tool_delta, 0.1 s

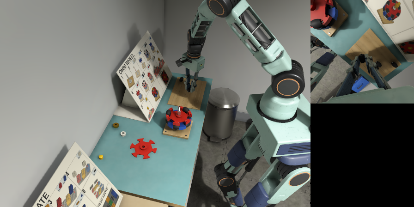R 179 901 1195, -1 100 1, -70 -1 71, 21. Base. Camera 996, 0 65 76, 100 0 0

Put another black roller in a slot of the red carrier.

R543488489501500518479
